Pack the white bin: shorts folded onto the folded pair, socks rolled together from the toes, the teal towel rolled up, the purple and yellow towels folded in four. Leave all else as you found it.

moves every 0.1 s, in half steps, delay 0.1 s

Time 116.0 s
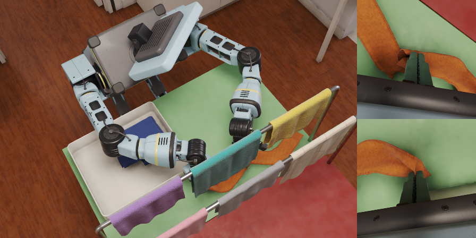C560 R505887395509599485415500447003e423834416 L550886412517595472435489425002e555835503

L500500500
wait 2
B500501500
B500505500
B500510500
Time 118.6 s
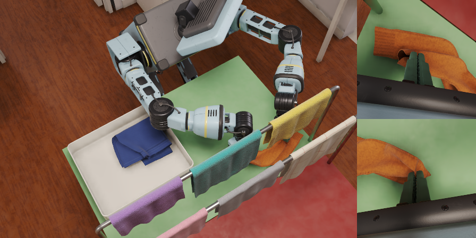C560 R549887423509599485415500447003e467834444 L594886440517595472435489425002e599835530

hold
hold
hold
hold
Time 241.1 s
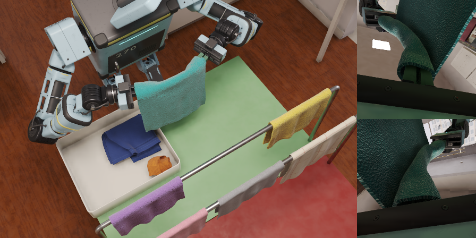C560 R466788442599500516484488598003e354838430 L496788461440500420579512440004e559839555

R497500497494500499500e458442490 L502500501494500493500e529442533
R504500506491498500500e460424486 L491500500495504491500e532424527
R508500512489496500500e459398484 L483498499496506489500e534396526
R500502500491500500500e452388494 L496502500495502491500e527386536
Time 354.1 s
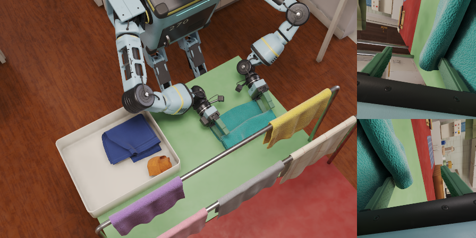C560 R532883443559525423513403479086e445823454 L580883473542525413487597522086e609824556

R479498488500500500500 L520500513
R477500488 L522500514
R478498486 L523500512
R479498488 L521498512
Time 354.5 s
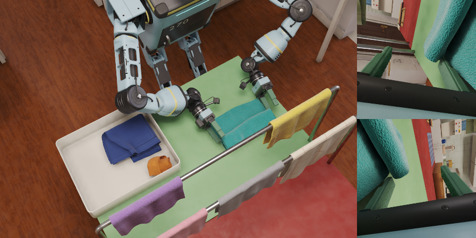C560 R527883440559525423513403479086e438823453 L585883476542525413487597522086e612824562

R483500490 L517498510
R488500492 L512500508
L505500502
L502500501
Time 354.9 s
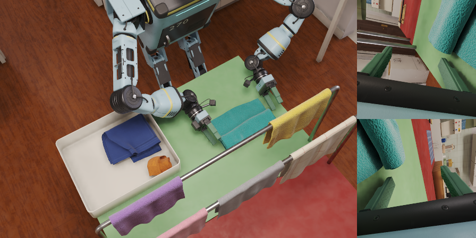C560 R523882438559525423513403479086e434822453 L589882478542525413487597522086e614823565

hold
hold
R498490499507500503500 L499490502507500503497
R498480504514500508496 L498478504512500508495
R498470510519500511500 L495468506517500512500
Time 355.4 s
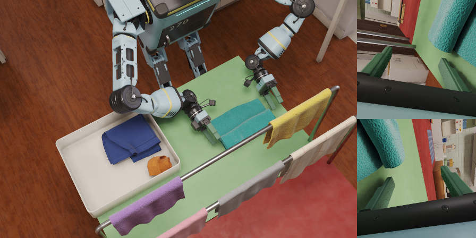C560 R523882438558527423514404477086e433821452 L589882479542528414486596524083e614822566

R495468515525500513495e488448488 L489466510524502515496e517446506
R494470519526500516500 L486470511527500514500e513442499
R495480522528500517495 L483480512528500515495
R497488521528502517500 L482486511528500517500
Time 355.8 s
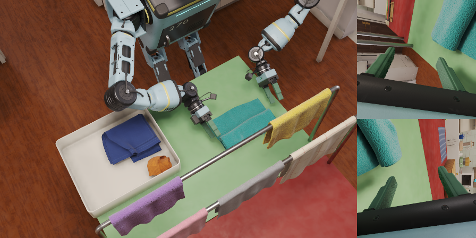C560 R522875441555545430524411461077e431811450 L587875481538545419477589539077e618811567

R500492524527502519495 L478492510528498517495
R503492528527502519500 L474494508527498514500
R504492530526502516495 L468494508527498514495
R503494532526502516500e522466499 L465494509528498515500
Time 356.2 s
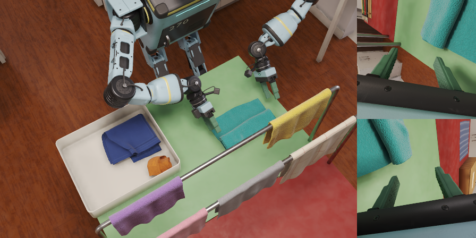C560 R522872446547565441535425444067e432803449 L582873483532565431466576556067e618803565

R504496535527502519495 L465494509528498515495e488464473
R507498534527502519500 L465496509528498515500e486464472
R508498532527502519495 L466500507528498515495
R507502529527502519500 L469502506528498515500
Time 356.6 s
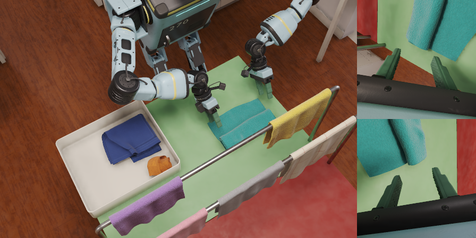C560 R523871453537581455543442430057e437796449 L574871485524581447458558570057e615796559

R507504529525502518495 L471504507528498515495
R507508529525502518500 L471508507529500513500
R509510528524500520496 L471512507529500513495
R507516527524500520500 L472516505527498512500
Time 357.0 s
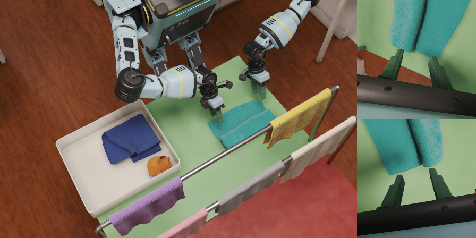C560 R524872460524593471548463421047e443793450 L567872487515593466452537580047e612793554

R509518528526502520495e537506506 L472520505527498512495
R510522526526502520500e541510507 L472524505529498513500
R511524525522500519497 L474526504529498513500
R507522519518500514500 L479522502523500508500
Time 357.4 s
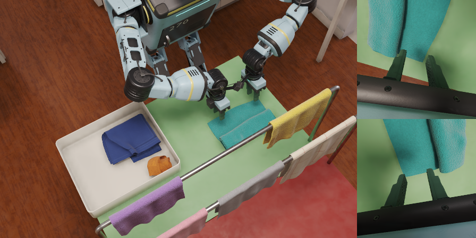C560 R526876466509599490552487416038e451795451 L561877488506599487448514585037e607795547

R505516513513502510500 L487516501515500507500
R503508508508502506500 L493508501507500503500
L497504501504500502497
hold
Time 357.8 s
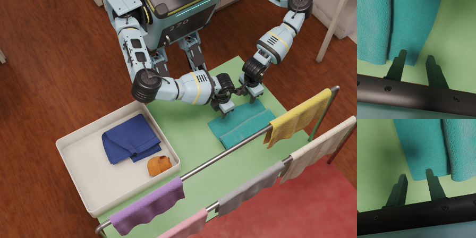C560 R528880469500600500552500415035e456799452 L558880488500600500448500585037e604799543

hold
hold
hold
R500510500 L503510499e498498499
R500522500500498500496 L503520499498500499497
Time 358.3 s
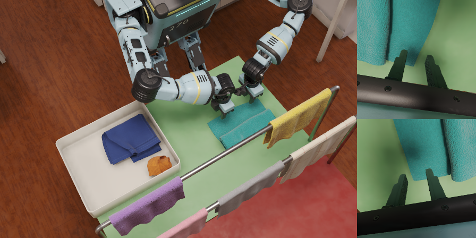C560 R528880469500600500552500415035e456799452 L558880488500600501448499585034e604799543

R500536500 L503532499
R500544500498500499496 L504544500500500500496
R500546500498500499500 L504546500
R500544500 L504544500498500499500
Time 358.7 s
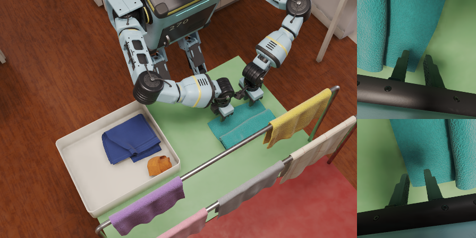C560 R528888469500600500552500415028e457803453 L558888488500600500448500585028e603802542

R500536500 L504536500
R500526500e505508502 L504526500
R500514500 L502512501
hold
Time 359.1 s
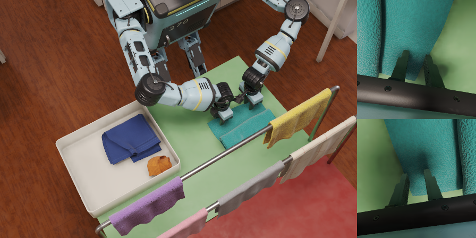C560 R528896470500600500553500415028e459807454 L559896488500600500448500585028e602807542

L500500500500500500497
hold
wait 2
R500502500
R500504500 L500502500
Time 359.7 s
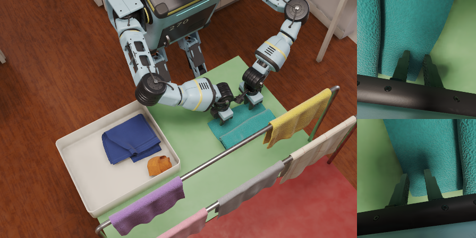C560 R528896469500600500553500415028e459807454 L559896488500600500448500585025e602808542

R500506500 L500504500
R500506500 L500506500
R500506500500500500497 L500506500
R500506500
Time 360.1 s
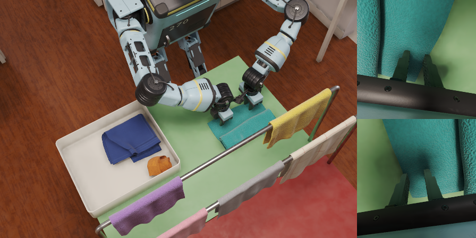C560 R528897469500600500553500415028e459808454 L559896488500600500448500585025e602808542

R500506500
hold
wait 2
R500506500500500500495 L500506500500500500495
hold
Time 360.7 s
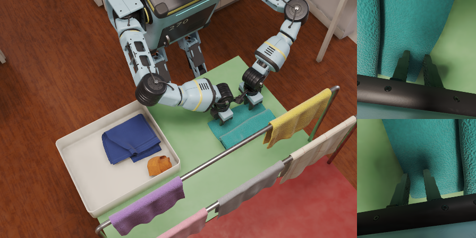C560 R528897469500600500553500415024e459808454 L559896488500600500448501585025e602808542

L500504500
hold
R499504502500500500496 L500504500500500500497
hold
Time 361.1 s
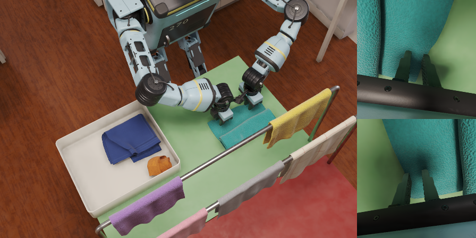C560 R528897469500600499553499415018e459808454 L559896488501600499448501585018e602808542

L500506500
hold
R498506499502500501496 L500504500502500501495
hold
hold
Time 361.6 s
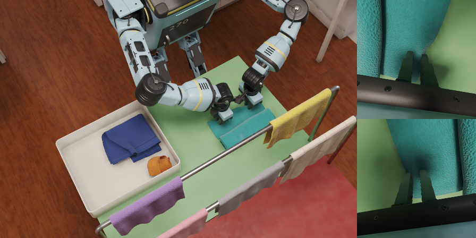C560 R528897470500600500553499415015e459808454 L559896488500600500448501585014e602808542

hold
R500506500500500500495 L499506502500500500496
hold
R498506499
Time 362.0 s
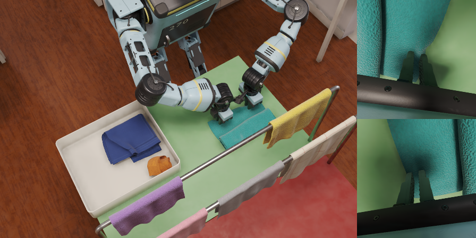C560 R528897470501600500553499415010e459808454 L559896488501600500448501585012e602808542

hold
R498504499500500500497 L500504500500500500497
L500506500500500500504
R500500500500500500504 L500500500500500500507
L500500500
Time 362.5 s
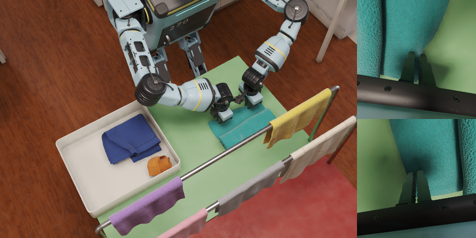C560 R528897470501600500553499415005e459808454 L559896487500600499448501585009e602808542

hold
hold
hold
R499494497502506501500 L503494499499494502504
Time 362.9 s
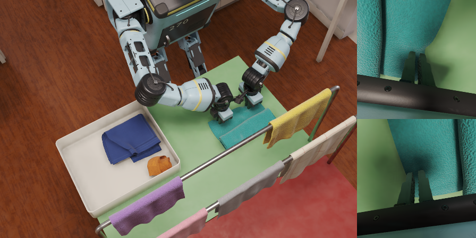C560 R528897470501600500553499415009e459808454 L559896488500600499448501585007e602808542

R500482496503514499508 L504484500500486504510
R501468494502522495500 L505470498499478506500
R498462495504526495510 L505462498498472505506
R496462494505528494500 L507462499497470507500
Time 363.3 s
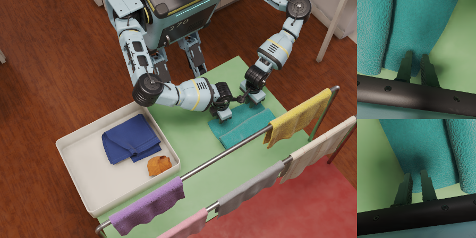C560 R528892469503600502542500409022e457806453 L560891487497600498437500578023e604807544

R499464493505530494505 L508466501497470507505
R500466491507530494500 L509468500499470508500
R498472490507532494505 L510472498498470510505e514486517
R498478490507532494500 L510478498498470510500
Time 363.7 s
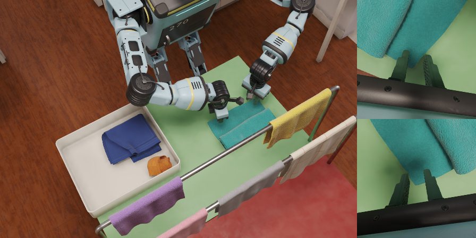C560 R527884467508600505520503402033e451803451 L562884487492600495421497561033e608804548

R498482490507532494504 L509484500498470510504
R498486490507532494500e482492496 L510486498498468510500
R498486490510532493505 L512486497500468511504
R499486488510532493500 L512486497500468511500
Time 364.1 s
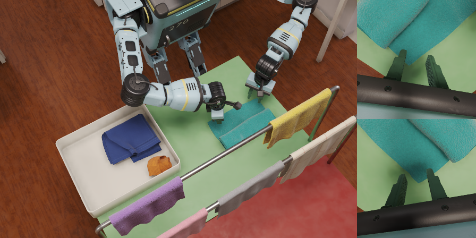C560 R527880464514599508495509401042e446802450 L564880487486599491409491541041e611802553

R498488486510532493503 L512488497499466513504
R497490488511532494500 L512490497501466513500
R497490488511534494504 L514490498501466513504e511498520
R498490486511534494500 L514490498501466513500e511496520
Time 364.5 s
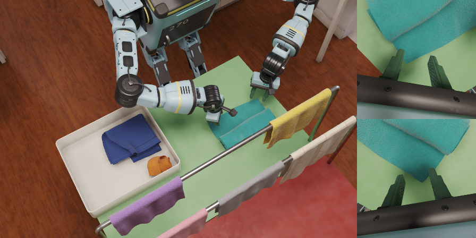C560 R526877461521597512471518406049e440802450 L567877486480597486403482516049e614803557

R498490486513534495504 L515490496501466513504e512500523
R498492486513534495500 L515492496502466516500e512504523
R498490486514534493504 L515490496502466516504
R498492486516534494500 L515492496502468514500
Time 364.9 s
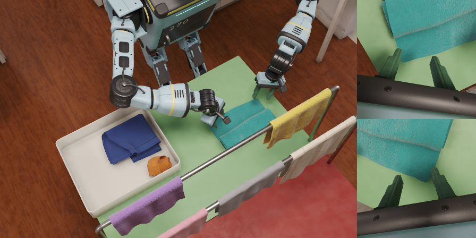C560 R525875458529595515449528419057e435803449 L570875485473594481405471490057e616803562

R498492486515534496503 L513492495502468516503
R498492486515532496500 L513492495502466516500
R499494487516532494504e479500502 L512494497503466517504
R498496486516532494500 L511496496503468517500
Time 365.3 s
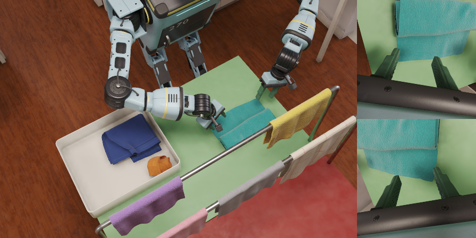C560 R525873455537591518432540439064e430804449 L573873484468591475415461466064e618804567

R499496487517532497503 L512496497503468517503
R499498488519532497500 L512498497505468518500
R501496487518532495504 L511498496504470520504
R500498489517530497500 L511498496504470520500
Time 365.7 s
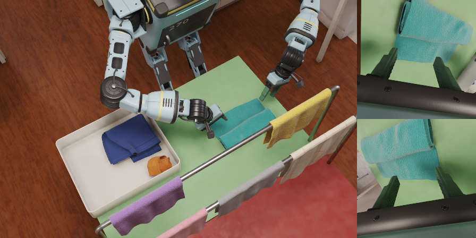C560 R525872452544587520421549463071e426805450 L576872483462588470432452445071e619806570

R501500492519530497503 L509498495505470518503e504502511
R501500492519528497500 L509500495507472519500e503500508
R501502492519528497504 L508502497507472519504
R504500491521528496500 L508502497507472519500
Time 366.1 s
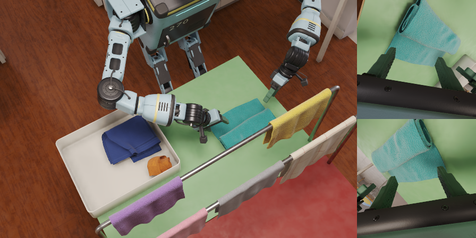C560 R525872449551583522416554489078e423807450 L578872482457583465453446430078e620807573

R503502493521528496503 L506502496507472519503
R501502492521528498500 L507502494506474520500
R501504492521526498504e493502501 L508502497508474521503
R503504493521526498500 L508504497509474519500
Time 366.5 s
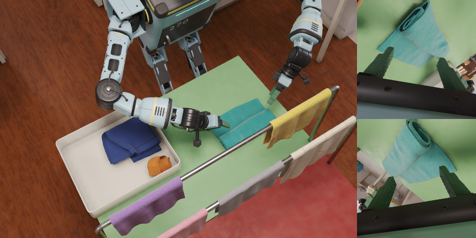C560 R525872448557579524418555516085e420810451 L579872481453579460478445419084e621809576

R503502493522526499503 L506504496509474519504
R501504492522526499500 L506506496508474521500
R501506492522526499503 L506506496508474521503
R502506495525524498500 L506506496510476522500
